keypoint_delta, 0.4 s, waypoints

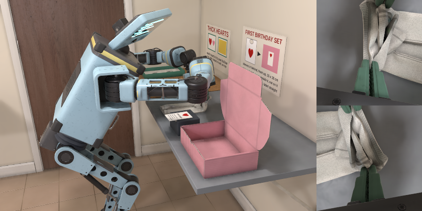R 237 590 1554, 18 96 21, 95 -22 23, 2. L 210 593 1660, 28 94 -20, -94 23 -23, 4. Base. Camera 672, -1 37 93, 100 4 0

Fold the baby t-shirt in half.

R459499489524495506515495504 L461499491524495504515494502 B500500500
